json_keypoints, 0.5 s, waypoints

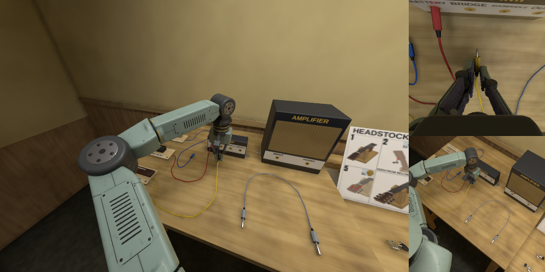R 728 -29 62, 6 -2 -100, -23 -97 0, 10. Base. Camera 246 6 463, 85 6 -52, 7 -100 0
{"arm": {"points": [720.8, -26.3, 181.7, 731.8, -14.1, 61.9, 725.0, -43.3, 62.0]}, "base": [0.0, 0.0, 0.000]}

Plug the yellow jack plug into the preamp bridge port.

{"arm": {"points": [768.5, -25.7, 183.0, 779.4, -18.4, 63.3, 774.4, -37.9, 63.4]}}
